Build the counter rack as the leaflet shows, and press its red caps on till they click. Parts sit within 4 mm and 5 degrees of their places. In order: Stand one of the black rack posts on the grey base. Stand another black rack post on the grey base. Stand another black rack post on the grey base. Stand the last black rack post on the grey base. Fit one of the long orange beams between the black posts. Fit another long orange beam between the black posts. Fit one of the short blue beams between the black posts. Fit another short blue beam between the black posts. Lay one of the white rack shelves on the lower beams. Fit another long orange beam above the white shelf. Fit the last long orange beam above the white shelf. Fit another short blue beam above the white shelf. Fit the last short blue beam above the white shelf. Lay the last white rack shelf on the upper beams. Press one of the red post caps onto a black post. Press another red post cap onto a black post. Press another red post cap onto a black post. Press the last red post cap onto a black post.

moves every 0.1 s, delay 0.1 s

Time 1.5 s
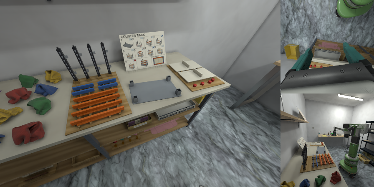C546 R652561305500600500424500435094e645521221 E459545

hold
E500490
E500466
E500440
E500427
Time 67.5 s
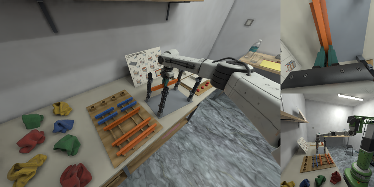C543 R550626402500600500547500412011e581554323 E463543

R500504500
R500502500
hold
R500500499500500500500
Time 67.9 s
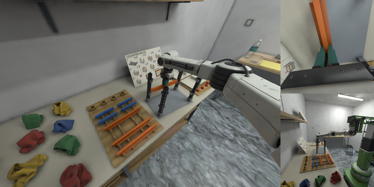C543 R550628402500600500547500412011e581555322 E463543

hold
hold
R500500500500500500515
hold
hold
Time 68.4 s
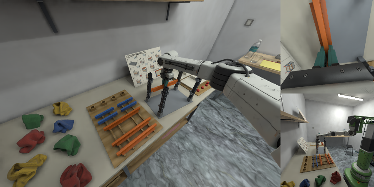C543 R550628402500600500547500412011e581555322 E463543

hold
hold
hold
R500498500
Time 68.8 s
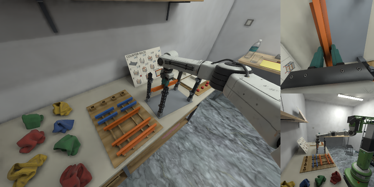C543 R550628402500600500547500412026e581555322 E463543

R500492500
R500485499e504488502
R502483498
R503484495
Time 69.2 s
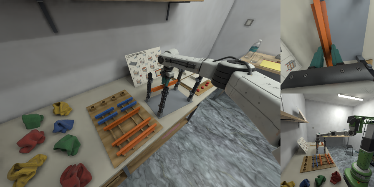C543 R550623401500600500547500412026e583551323 E463543

R505487489
R508488485
R511487481
R509485480499500500506
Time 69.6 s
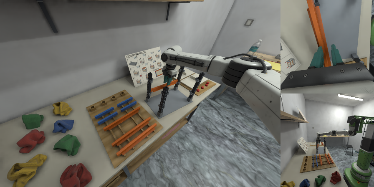C543 R553618395500600500547500412026e592549319 E463543

R499481479
R485478477
R473476472500499500500e509486497
R465477468e505484499
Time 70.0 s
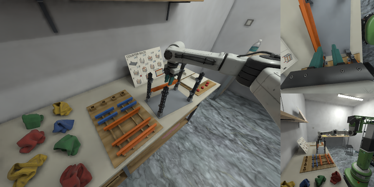C543 R548609385500600500547500412032e599545316 E463543

R460481465
R458486464499499500500
R458493464
R457501464500498501500e490500505
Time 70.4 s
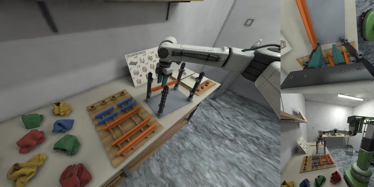C543 R531602371501600500548500412032e598542317 E463543

R457509464500497501500
R458514464500497500500
R460518463499497500500
R463518462499496500500e482513506
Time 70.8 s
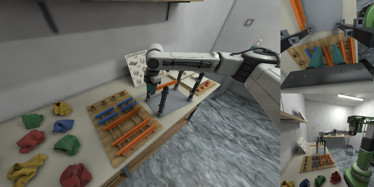C543 R513608355500600500552500414032e591545320 E463543

R466520460500496500500e483512505
R468521457500496501500e483515504
R473521455500497501500e484516503
R476521454500497500500
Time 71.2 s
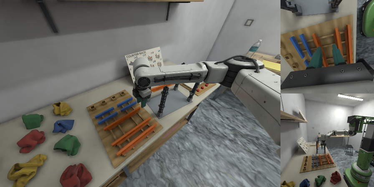C543 R499617337500600500556500417032e584552322 E463543

R478522453500497500500
R480523455500496500500
R486520466
R491516478
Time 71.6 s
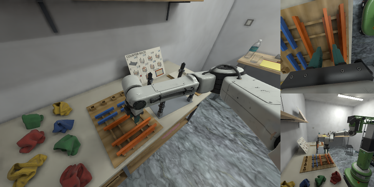C543 R491626320500600501560500420032e576559323 E463543

R496509489500499501500
hold
R500500500
hold
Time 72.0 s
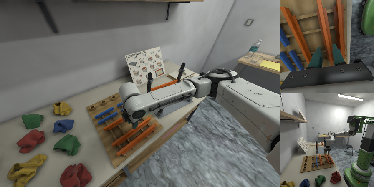C543 R490629317499600501561501421032e576562322 E463543

R500502500
R500511500499500499500
R499523500
R499532500e497515496
R500535500e497516495
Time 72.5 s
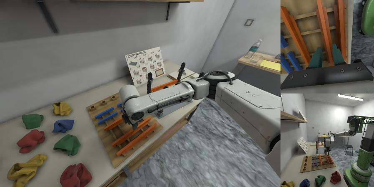C543 R489636317500600500561500421032e574566321 E463543

R500529500e497513496
R500520499
R501509499500500500500
R500503499
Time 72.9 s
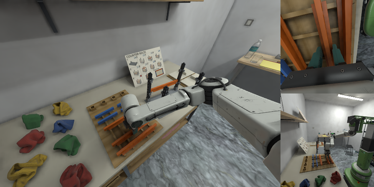C543 R489647317500600500561499421032e573570320 E463543

hold
R500499500500500500468
hold
hold
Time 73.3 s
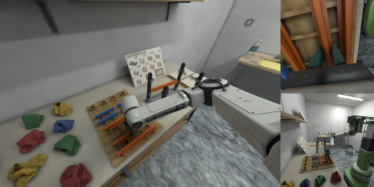C543 R489647317500600500561499421032e573570320 E463543

hold
hold
hold
hold
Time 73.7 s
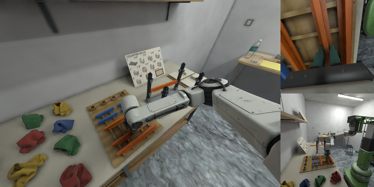C543 R489647317500600500561499421011e573570320 E463543

hold
R500493500
R500481500
R500466500
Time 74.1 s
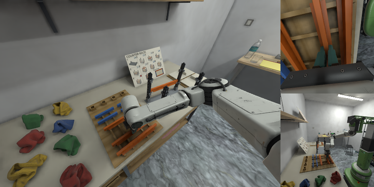C543 R489645317500600500561499421011e574569320 E463543

R502456500
R504449500
R506446500e508467507
R509445500
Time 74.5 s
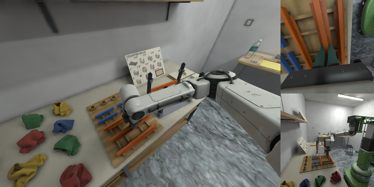C543 R490626317500600500561500421011e576558323 E463543

R513445501
R517446501
R520447501
R524449502e523467495
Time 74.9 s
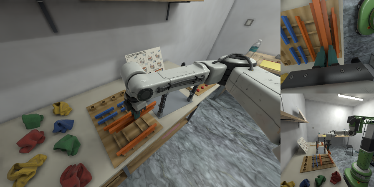C543 R496603317500600500561500421011e583544323 E463543

R529452504e527468492
R535460507
R541472513500502500500
R545492517
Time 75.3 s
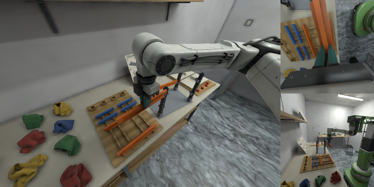C543 R510585319500600500561500420011e598535318 E463543

R545509521500502500500e542510476
R545521523500503500500
R544525524500503499500
R544525524500504499500e529514476
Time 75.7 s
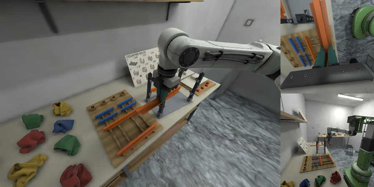C543 R529589328500600500557500418011e614541307 E463543

R544524525500504500500
R545522525500504500500
R545521525500504500500
R545520526501505500500
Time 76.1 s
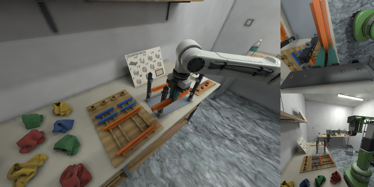C543 R548599339500600499553499415011e624546297 E463543

R545520526501505500500e514507482
R543522527501505499500
R540525528500505499500
R530528526500504500500
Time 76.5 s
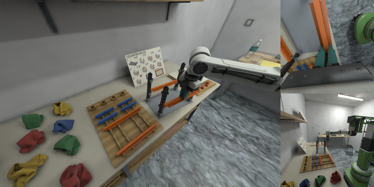C543 R567609350500600499547499411011e629551290 E463543

R517528523
R504525518
R497520514
R495513510
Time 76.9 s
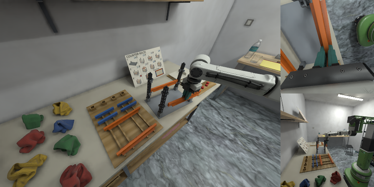C543 R573620359500600499544499410011e626557292 E463543

R496506505
hold
hold
R500498501500501500500
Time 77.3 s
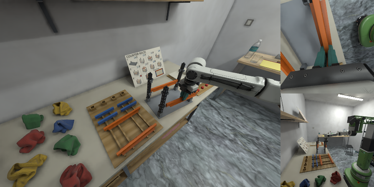C543 R572623361500600500544500410011e625558293 E463543

R499498503
R498498505
R497499505
R496499503
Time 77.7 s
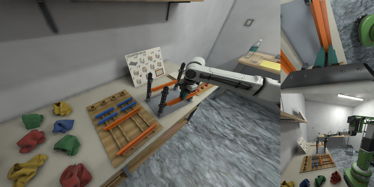C543 R571623363500600499544499410011e623558295 E463543

R495499502
R495499504
R495499507e495497506
R497500508500498500500e495497506
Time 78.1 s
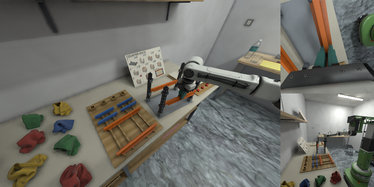C543 R569623364500600499543499410011e622557297 E463543

R498501506500497500500e496497505
R499502504
R499503502501499500500
R500505500
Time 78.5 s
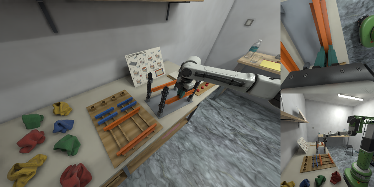C543 R569624367500600500546500411011e620557298 E463543

R500506499
R500505500
R500505500
R500505500
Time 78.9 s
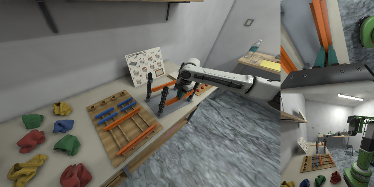C543 R569626366500600500546500411011e620559298 E463543

R500505500
hold
hold
R500500500500500500515
hold
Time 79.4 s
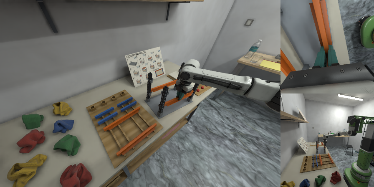C543 R569628367500600500546500411011e620559298 E463543

hold
hold
hold
hold
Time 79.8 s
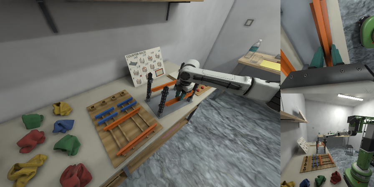C543 R569628367500600500546500411026e620560298 E463543

R500499500
R500492499
R500485499
R502483498
R503485495
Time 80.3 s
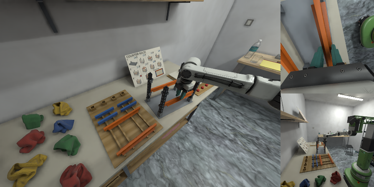C543 R569623366500600500546500411026e621557298 E463543

R505486490
R508488485
R510488481
R509486480499500500506e514491486
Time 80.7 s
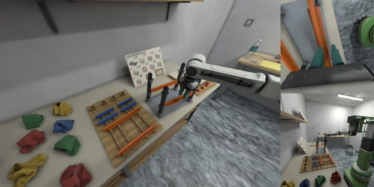C543 R572618360500600500546500411026e626555293 E463543

R500484479e511488490
R490483478
R478483472
R469482467
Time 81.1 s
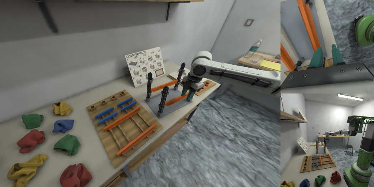C543 R568611350500600500546500411032e629551290 E463543

R464483465
R461485467500499500500
R457488471500498500500e487495517
R454491476499497500500e480495524
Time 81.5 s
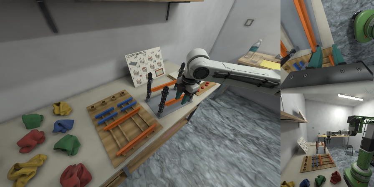C543 R552604337501600500548500412032e626550294 E463543

R451495484499496500500e472497530
R448499492500495500500e466500533
R448505501500494501500
R449510509500494501500
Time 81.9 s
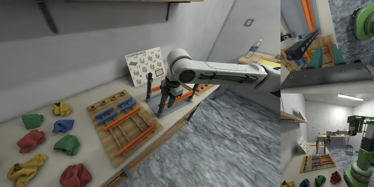C543 R530604333501600500554500416032e612549308 E463543

R452515515500495500500
R454519518500496500500
R457522522
R459524524500498501500e458510516
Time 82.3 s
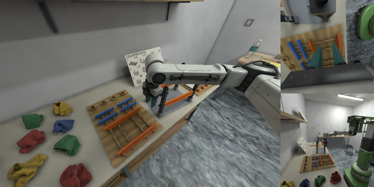C543 R510612340501600499558499419032e593554318 E463543

R462525526e460509513
R463526527e459510511
R464527529501499500500
R465528529
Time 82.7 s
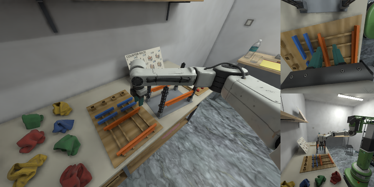C543 R494623352501600499560499420032e575558323 E463543

R466529528
R468528526501499501500
R476524520
R485518513
